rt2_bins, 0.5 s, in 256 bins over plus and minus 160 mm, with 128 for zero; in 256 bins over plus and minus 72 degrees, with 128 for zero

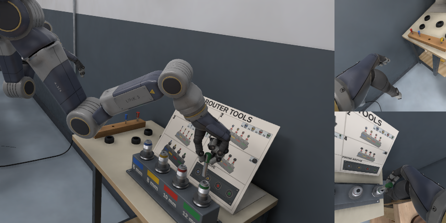R 440 -557 205, 0 0 -100, 88 -47 0, 10, tips 15 34 124, 24 60 125, 6 59 126, -10 43 56, -22 42 51. L 383 338 219, 0 0 -100, -98 19 0, 96, tips 15 12 123, 21 -106 124, 4 -106 125, -13 -107 122, -28 -104 102. Base. Camera -28 -929 529, 61 72 -34, 78 -61 11

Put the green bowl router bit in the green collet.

0 126 121 121 129 128 125 255 128 128 128 128 128 128 128 128 128 128 128 128 128 128 128 128 128 128 128 128 128 0 128 128 128 128 128 128 128 128 128 128 128 128 128 128 128 128 128 128
